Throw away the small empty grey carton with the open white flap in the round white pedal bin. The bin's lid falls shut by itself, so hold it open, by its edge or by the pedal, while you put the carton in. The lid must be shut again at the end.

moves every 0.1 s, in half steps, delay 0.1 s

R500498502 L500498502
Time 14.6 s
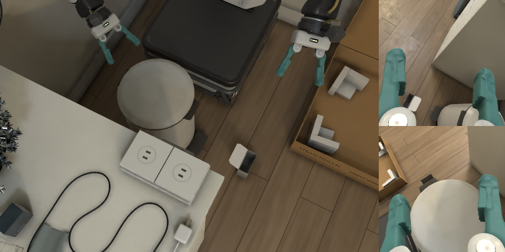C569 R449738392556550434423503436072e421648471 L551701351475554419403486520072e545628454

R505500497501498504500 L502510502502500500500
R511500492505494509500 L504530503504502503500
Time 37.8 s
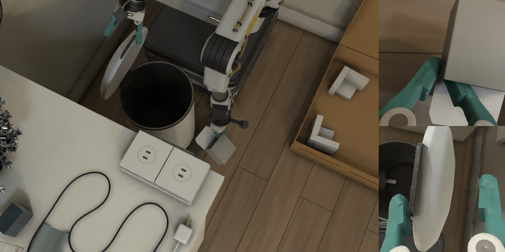C569 R446738404465582454406467512072e467662498 L518857375501596470441477422002e513729388

L507414481492520501500e516422499
L507412481492520501500e513420506
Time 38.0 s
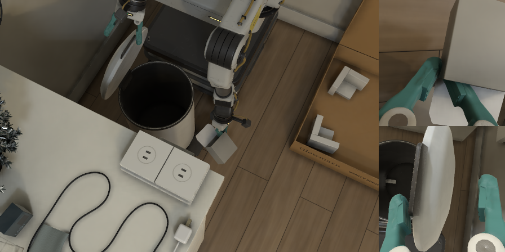C569 R446738404465582454406467512072e467662498 L519848373499595468436474428002e515721388

L507414483490520500500e514420511
L505412483490520500500e520420515
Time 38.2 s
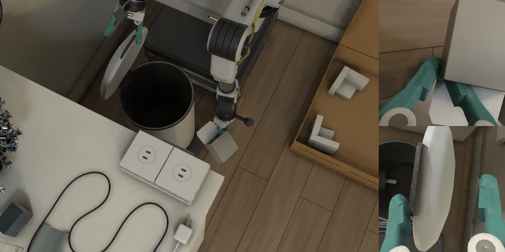C569 R446738404465582454406467512072e467662498 L520839371496594465431472433002e516712389

L503412482490518500500e523420520
L503414484492518499500
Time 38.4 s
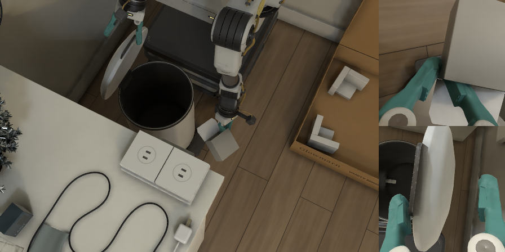C569 R446738404465582454406467512072e467662498 L520830370493592462427470439002e519703391

L501412484492518499500
L498412486490518500500
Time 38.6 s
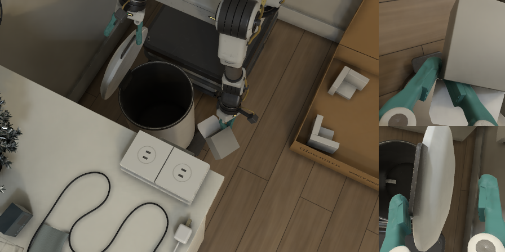C569 R446738404465582454406467512072e467662498 L520820368491591460423468445002e521695395

L496412485490518500500
L496410485490516500500
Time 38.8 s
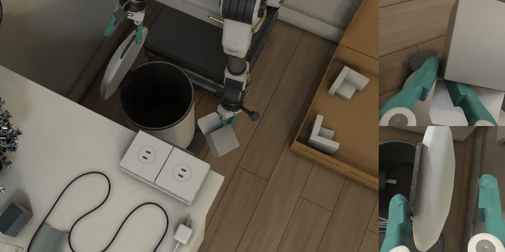C569 R446738404465582454406467512072e467662498 L520811367488590457419466452002e524687399

L494410487490516500500
L494410489490518500500
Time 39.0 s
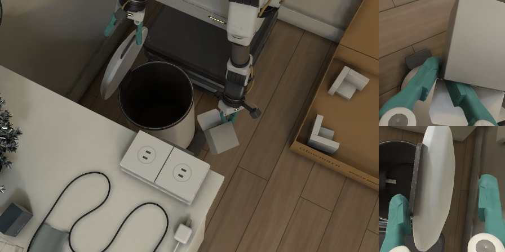C569 R446738404465582454406467512072e467662498 L519801365486588455417465457002e527679406

L494412489490518500500
L492414489490516500500
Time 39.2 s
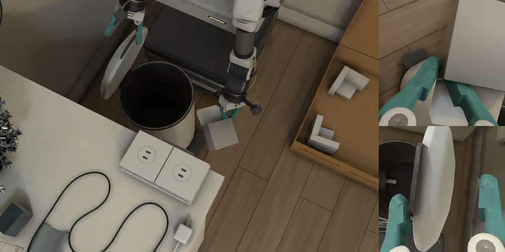C569 R446738404465582454406467512072e467662498 L519792364483586452414463464002e531673413

L492426489492512501500
L495444491494510499500
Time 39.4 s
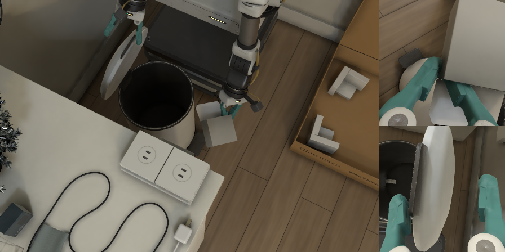C569 R446738404465582454406467512072e467662498 L518784363480585451413462470002e535668419

L499468496496506499500
hold
